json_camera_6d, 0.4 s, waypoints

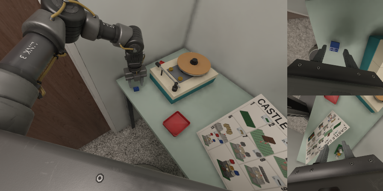R 396 -16 281, 0 57 82, 21 -80 56, 43. L -43 -63 753, 0 57 82, 96 -22 16, 55. Base. Camera 627, 0 -57 -82
{"right": {"position": [0.396, -0.016, 0.281], "rotation": [-0.977, -0.175, 0.120, 0.212, -0.803, 0.557], "gripper": 0.043}, "left": {"position": [-0.043, -0.063, 0.753], "rotation": [-0.271, -0.790, 0.549, 0.963, -0.220, 0.159], "gripper": 0.055}, "base": [0.000, 0.000, 0.000]}

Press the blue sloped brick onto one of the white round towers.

{"right": {"position": [0.396, -0.016, 0.281], "rotation": [-0.977, -0.175, 0.120, 0.212, -0.803, 0.557], "gripper": 0.043}, "left": {"position": [-0.045, -0.047, 0.772], "rotation": [-0.260, -0.793, 0.551, 0.966, -0.210, 0.152], "gripper": 0.055}, "base": [0.000, 0.000, 0.000]}
